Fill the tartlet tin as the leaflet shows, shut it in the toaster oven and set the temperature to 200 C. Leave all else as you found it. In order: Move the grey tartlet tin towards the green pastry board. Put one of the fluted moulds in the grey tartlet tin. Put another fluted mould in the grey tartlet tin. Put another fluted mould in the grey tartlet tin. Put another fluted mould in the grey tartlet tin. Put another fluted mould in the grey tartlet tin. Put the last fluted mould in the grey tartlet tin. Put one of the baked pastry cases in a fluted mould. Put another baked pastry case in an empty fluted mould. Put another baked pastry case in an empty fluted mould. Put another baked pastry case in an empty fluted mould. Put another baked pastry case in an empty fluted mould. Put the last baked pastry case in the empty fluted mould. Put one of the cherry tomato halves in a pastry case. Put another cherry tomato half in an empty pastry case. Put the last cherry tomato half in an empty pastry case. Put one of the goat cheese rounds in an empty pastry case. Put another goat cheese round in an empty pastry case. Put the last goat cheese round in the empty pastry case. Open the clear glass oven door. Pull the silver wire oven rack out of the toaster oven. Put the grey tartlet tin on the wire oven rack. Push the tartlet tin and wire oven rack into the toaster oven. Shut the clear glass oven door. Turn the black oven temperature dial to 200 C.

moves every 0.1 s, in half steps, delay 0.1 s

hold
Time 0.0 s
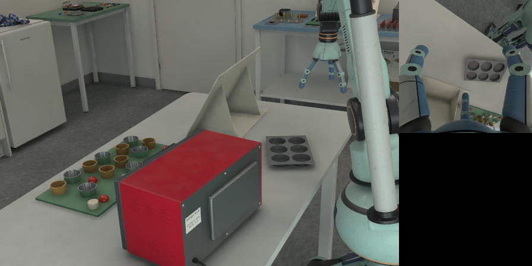C523 R598638667500600500453500412142t500418647i571541647m429541647e590538589

Rt500498499i502501499m498501499
Rt500490495i509505495m491505495
Rt500481488i518510489m482510489
Rt500476483i521512484m479512484
Rt500481485i517510486m483510486
hold
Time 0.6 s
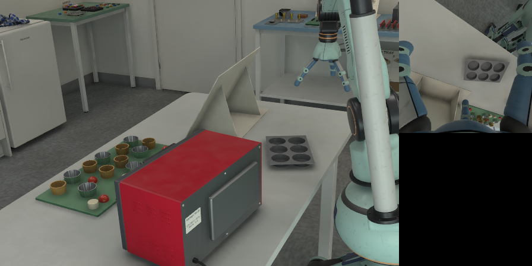C523 R598638667500600500453500412142t500392629i593553632m407553632e590538589

Rt500497496
Rt500500499
Rt500502501i499500500m501500500
R489514495504496500500t500505504i495497503m505497503
R475536488510488497500
R461554480515480495500t500505504i495497503m505497503
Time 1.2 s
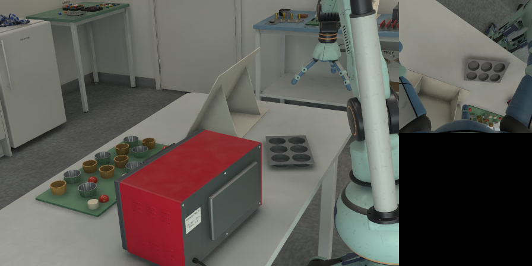C523 R596641666501600503456503410142t500395630i590552632m410552632e589538588

R451566476517476494500t500502501i499499501m501499501
R448570474519474495500t500506504i493496505m507496505
R448572474521474496500t500500501i499500501m501500501
R449572473521474496500t500504503i492496505m508496505
R449572473519474495500t500500501i502501498m498501498
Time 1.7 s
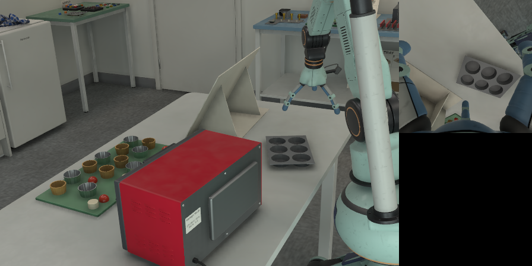C523 R582660660503598521480522405142t500398633i585549636m415549636e586538585

R446570474517476496500t500501500
R444562473514482497500
R444554473509488499500
R444544473504494502500
R456532480
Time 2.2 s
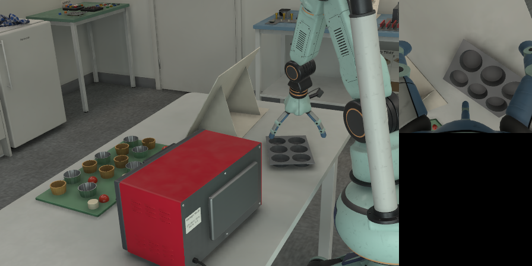C523 R569675654502595532495532405142t500400633i587550634m413550634e578542591

R475518488
R490508494
R497504497
R498502499
hold
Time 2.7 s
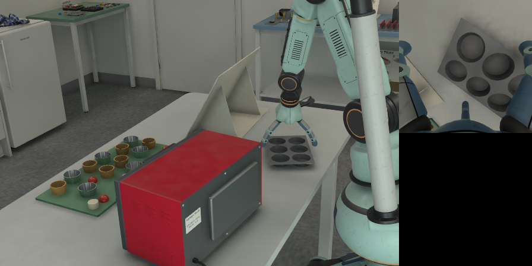C523 R564679651502595532495532406142t500399633i587550634m413550634e576543592

hold
R502516501
R502530501
R502532501
R500524500
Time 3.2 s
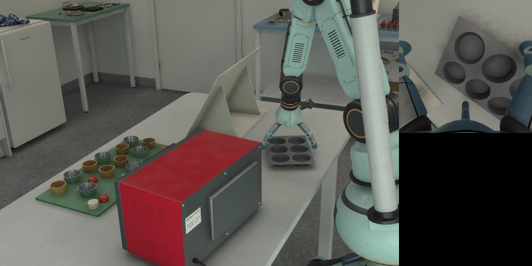C523 R564684651502595532495532405142t500399633i587550634m413550634e574545597

R500514500
hold
hold
Rt500504504i495497505m505497505
Rt500510508i489494509m511494509
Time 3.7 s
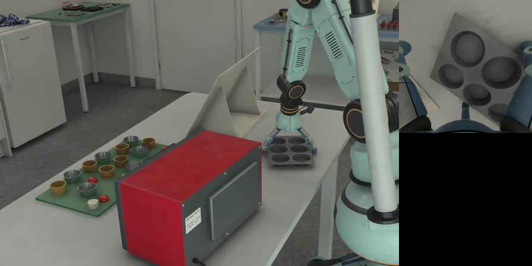C523 R564685651502595532495532405142t500400634i586550635m414550635e573546598

Rt500510508
Rt500511507i494497504m511493508
Rt500511506i500501499m502499501
Rt500509505
Rt500507503i500502499
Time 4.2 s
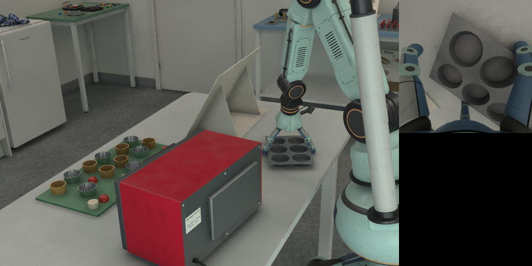C523 R564686651502595531495531405142t500415645i583545639m417545640e573546598

Rt500505501
Rt500505500
Rt500503500i498502500
Rt500501500m504503501
Rt500499500i498503500m504504501
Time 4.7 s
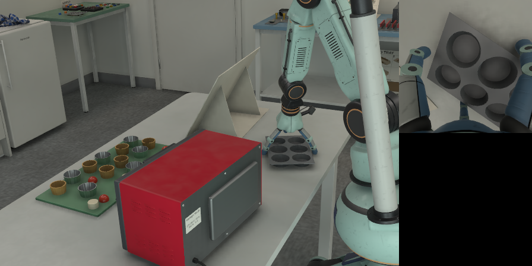C523 R565686650501595530494530405142t500423647i586545636m415543638e573547599

Ri499504500
Ri499505500m504505501
Rt500494498i492501504m511502504
Rt500504502i480494510m522495510
Rt500515504i468487513m535488512
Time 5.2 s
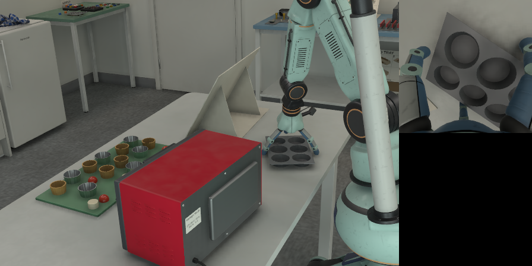C523 R565687650501595530494530405142t500420646i590547634m414542637e573547599

Rt500520505i464485514m539486513
R493492512t500515503i465485514m538486512
Rt500508501i466486513m537488511
Ri465488512m537489510
Rt500505501i465488512m537490510
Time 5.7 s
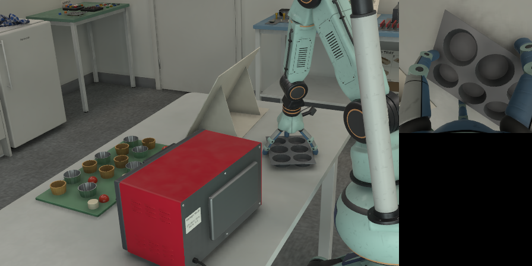C523 R565686648501596530494530405142t500437650i586541637m417536640e573546598

Rt500506501i464488512m538489510
Rt500509501i462486513m541488511
Ri462486513
Rt500509501i461486513m541488511
Rt500509501m541488510
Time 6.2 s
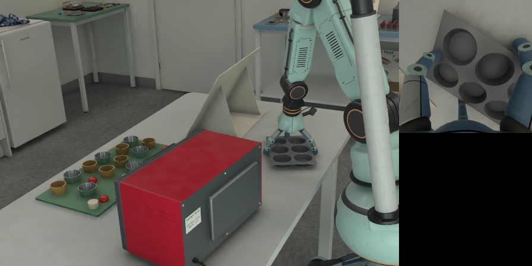C523 R565686648501596530494530405142t500440651i584539638m420534642e573546598

R492494525i463485512m539486510
R492480525t500496500i472490511m529492509
R492466525508496497500t500476493i491501504m508505502
R493458523t500458483i507511494m491516492
R499460508504498500500t500464483i509514492m487518489
R501474503502498501500t500479488i510513491m487516488
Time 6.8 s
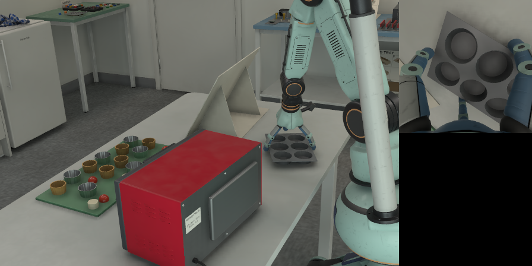C523 R564680651502595532496532405142t500406638i584545638m418544639e576543593

Rt500493496i504507496m494507494
Rt500498499i500502499m499502499
hold
hold
hold
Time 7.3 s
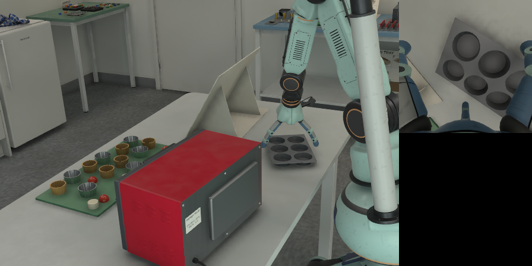C523 R564679651501594533496533406142t500399634i588551634m412551634e576542592

Rm501500500
R499500497
R497500497 B499498500
R493500495 B499496500
R493500495 B498495500
R490502492 B498494500
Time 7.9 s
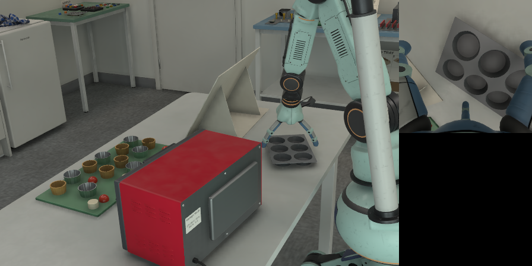C523 R564679651501595533497533406142t500399634i588551634m413551634e577542592

R489500489 B498493500
R488500487 B497492500
R486502486 B496491500
R483502484 B496489500
R481500484 B496488500
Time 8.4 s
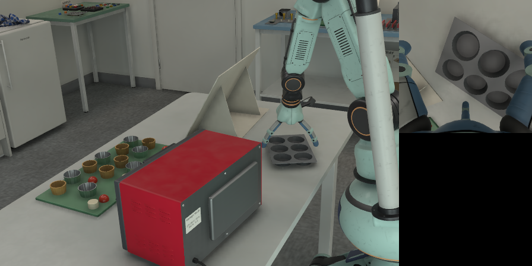C523 R564679651501594533496533406142t500399634i588551634m413551634e580542594

R479500483 B496488499
R480502479 B496487499
R479502478 B495486500
R478502480 B495486500
R478500480 B495486500
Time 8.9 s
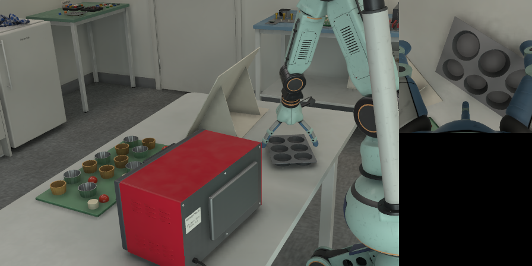C523 R564679651501594533496533406142t500399634i588551634m413551634e584542597

R475500477 B494485500
R475502477 B494484500
R475502477 B494484500
R477500478 B495484500
R475500477 B495484499
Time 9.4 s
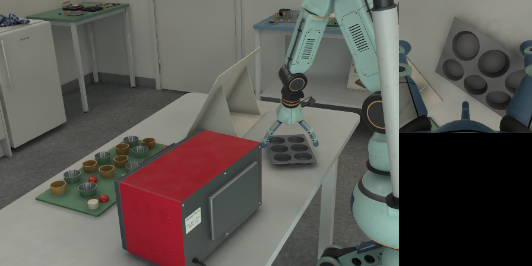C523 R564678651501594533496533406142t500399634i588551634m413551634e589542601

R477502478 B495485499
R477502478 B494485500
R477500478 B494486500
R478500480 B495486500
R480500481 B496487500
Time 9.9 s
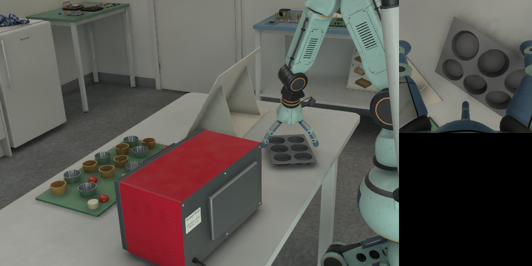C523 R564678651501594533496533406142t500399634i588551634m413551634e594542604

R479502483 B496487500
R481500484 B496488500
R483500484 B496489500
R484500485 B496490500
R488502487 B497491500
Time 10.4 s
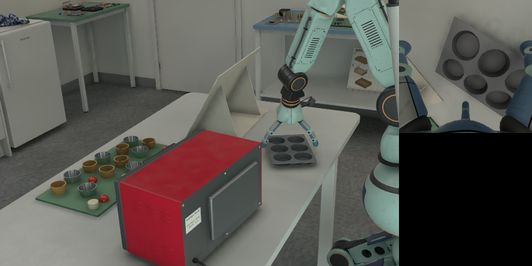C523 R564679651501594533496533406142t500399634i588551634m413551634e597542608

R489500489500498500500 B497493500
R489500491 B498494500
R490500492 B498495499
R493500495 B499496499
R497500497 B499497500
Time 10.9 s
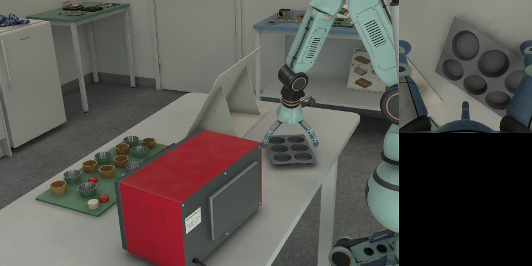C523 R564679651501594533497533406142t500399634i588551634m413551634e598543609

hold
hold
hold
hold
hold
R498512510500496500500
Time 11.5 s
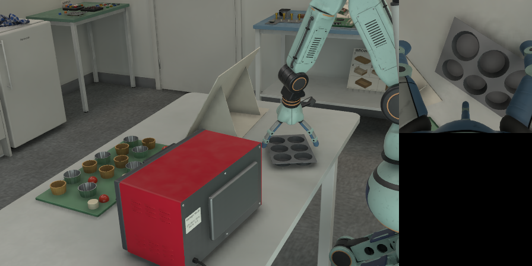C523 R564679651501594533497533406142t500399634i588551634m413551634e599543610

R497526518498492499500
R498528514498494499500
R500524506
R500514500
hold
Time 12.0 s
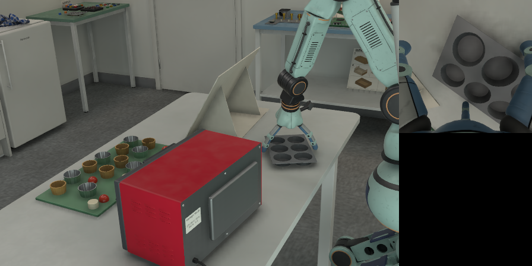C523 R564685654500595532501532405142t500399634i588551634m413551634e594546614

hold
Rt500508506i494497505m505497505
Rt500514510i489494509m511494509
Rt500514509m510494508
Rt500513508i489493508m512493509
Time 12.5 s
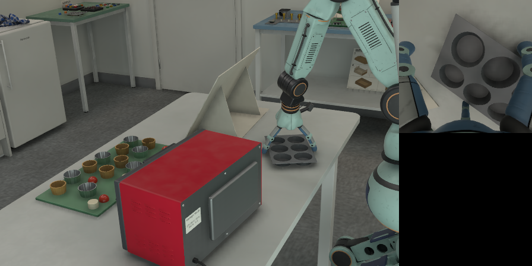C523 R564685653500595532501532405142t500408641i582547639m418547639e594546614

Rt500510504i500500499m501499500
Ri500501499m501500500
Rt500506501
hold
hold
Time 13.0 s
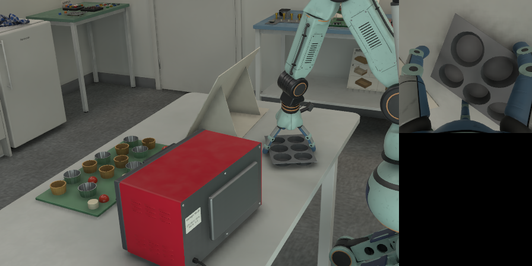C523 R564685653500595532501532405142t500423647i582547639m419546640e594546614

hold
Rt500501499
hold
Rt500493498i496498502m505498503
Rt500500501i486492507m515492507
Rt500511504i474486510m528485510
Rt500522505i465481510m536480510
Ri466484510m535483509
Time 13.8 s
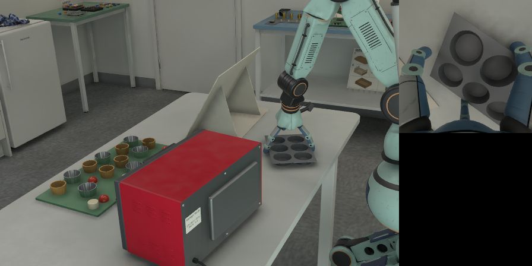C523 R564685653500595532501532405142t500432650i579539642m423537643e594546614

Rt500511502i466487509m535487508
hold
hold
Ri466492508
hold
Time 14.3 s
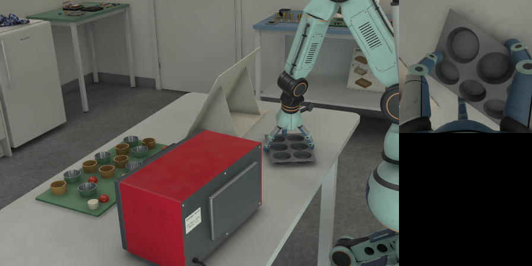C523 R564685653500595532501532405135t500443652i579533642m423532644e594546614

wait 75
R500474500
R499448497500502500500
R498436495502508501500
R496434490500516500500m535493507
R493438486498522499500
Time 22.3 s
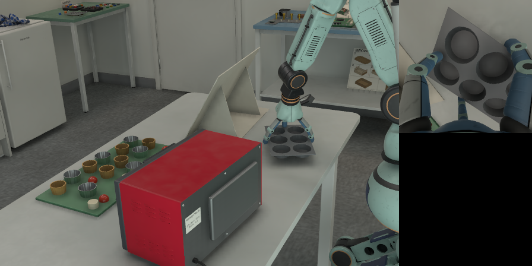C523 R564674653501594533496533406135t500443652i579533643m423531644e603540607

R490446483498526499500
R490450483500528500500
R490452483500528500500
R490452483498528499500
R490452483498528499500
